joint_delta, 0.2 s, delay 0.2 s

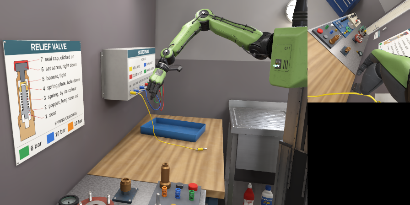R joints -41 125 97 14 75, 535 -393 335, 24 -21 -95, 62 78 -2, 14, tips 15 27 124, 15 67 125, 6 44 74, -10 40 66. Torso joints 893. Base. Camera 1050 825 599, -38 -90 -22, -92 39 1

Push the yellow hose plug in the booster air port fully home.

R504539424497489500t500500500i500500500m500500500r500500499 B500500500
